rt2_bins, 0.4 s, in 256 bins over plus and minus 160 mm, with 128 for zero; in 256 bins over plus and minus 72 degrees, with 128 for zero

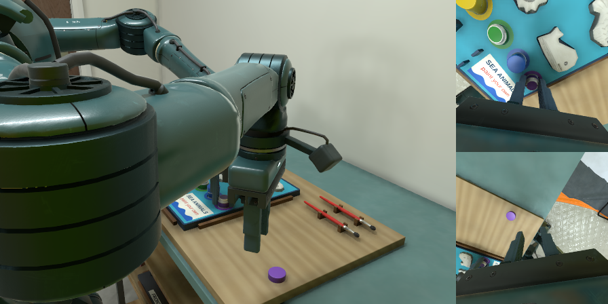R 328 -359 135, 0 0 -100, -77 -64 0, 33. L 418 -117 48, 0 0 -100, 71 -71 0, 25. Base. Camera 71 -711 431, 48 80 -38, 86 -51 1

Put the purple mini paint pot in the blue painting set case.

0 128 128 128 128 128 128 179 128 128 128 128 128 128 163 128 128 128
